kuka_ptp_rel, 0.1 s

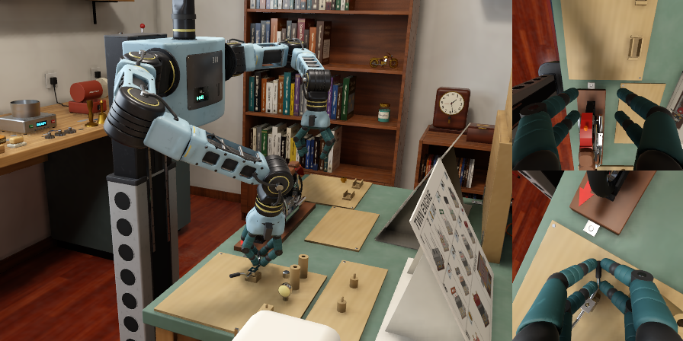R joints 77 61 -105 101 96 -69 7, 389 -265 841, -22 19 -96, 86 50 -10, 3, tips 18 -8 131, 19 12 132, -19 9 131, -19 -8 131. L joints 97 70 -107 131 -95 80 61, 358 224 964, 0 0 -100, 100 0 0, 51, tips 19 34 131, 19 -34 131, -19 -34 131, -19 34 131. Torso joints 738. Base. Camera 803 -1242 1370, -38 88 -29, 91 40 2

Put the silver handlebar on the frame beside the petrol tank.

R: PTP_REL {A1 0.16, A2 0.13, A3 0.10, A4 0.29, A5 0.02, A6 -0.22, A7 0.18}
R: GRIP(0.0)
L: GRIP(51.4)
